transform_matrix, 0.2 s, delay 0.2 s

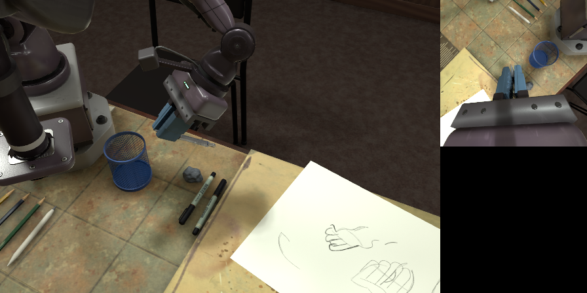R 208 -270 216, -68 -3 -73, -13 99 7, 8. Camera 152 -749 700, 19 64 -74, 95 -31 -2
matrix: -0.724 -0.130 -0.678 0.208 -0.144 0.989 -0.035 -0.270 0.675 0.073 -0.734 0.216; gripper: 0.008

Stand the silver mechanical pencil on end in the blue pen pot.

matrix: -0.479 -0.128 -0.868 0.137 -0.162 0.985 -0.057 -0.218 0.863 0.113 -0.493 0.241; gripper: 0.000
